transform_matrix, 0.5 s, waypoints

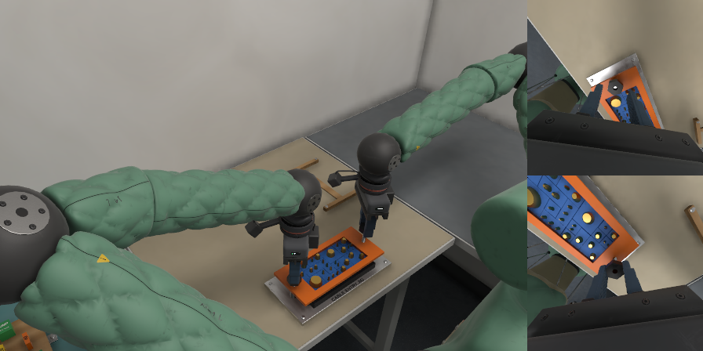R 465 -115 896, 0 0 -100, 85 -53 0, 27. L 466 103 903, 0 0 -100, 77 -64 0, 44. Camera -22 534 1653, 64 -47 -61, -60 -80 -1
right matrix: 0.529 0.849 -0.001 0.465 0.849 -0.529 0.001 -0.115 0.000 -0.002 -1.000 0.896; gripper: 0.027
left matrix: 0.642 0.766 0.001 0.466 0.766 -0.642 0.001 0.103 0.002 0.000 -1.000 0.903; gripper: 0.044

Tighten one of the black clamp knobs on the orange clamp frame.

right matrix: 0.529 0.848 -0.001 0.465 0.848 -0.529 0.002 -0.115 0.001 -0.002 -1.000 0.891; gripper: 0.000
left matrix: 0.644 0.765 0.002 0.466 0.765 -0.644 0.002 0.102 0.002 0.000 -1.000 0.898
